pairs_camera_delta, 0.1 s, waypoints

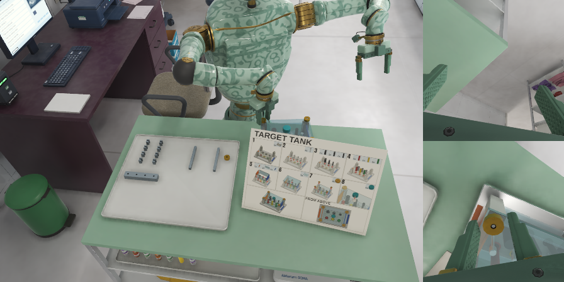R 212 -89 1355, 8 68 73, 82 -47 34, 36. L 638 -266 1309, 18 89 41, 96 -26 14, 110. Base. Camera 1056, -8 -68 -73

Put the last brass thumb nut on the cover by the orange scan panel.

R: position x=-5 y=-12 z=-15 rotation rx=-0.1 ry=-0.3 rz=-0.3 grip=+4 | L: position x=-1 y=+0 z=+0 rotation rx=+0.2 ry=+0.0 rz=+0.0 | base forward=+0 left=+0 turn_left=+0.0
